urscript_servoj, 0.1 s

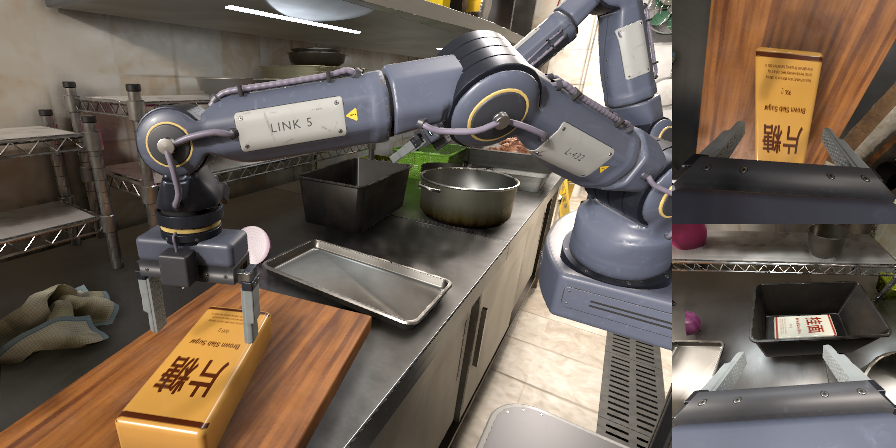R joints -56 37 -28 110 -89 24 103, 549 -13 235, 77 0 -64, 7 -99 8, 110. L joints 52 53 19 34 -30 80 -104, 465 677 124, 0 0 -100, -89 -45 0, 110. Torso joints 533. Camera 106 904 406, 55 -76 -35, -81 -59 2
servoj([-0.9739, 0.6536, -0.4946, 1.9206, -1.5538, 0.4118, 1.8064]) # right
rq_move(1) # right
servoj([0.9130, 0.9286, 0.3327, 0.5932, -0.5286, 1.4049, -1.8161]) # left
rq_move(0) # left
set_torso([0.533])

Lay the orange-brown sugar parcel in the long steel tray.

servoj([-0.9737, 0.6540, -0.4943, 1.9200, -1.5530, 0.4119, 1.8055]) # right
servoj([0.9186, 0.9577, 0.3270, 0.6064, -0.5301, 1.3632, -1.8095]) # left
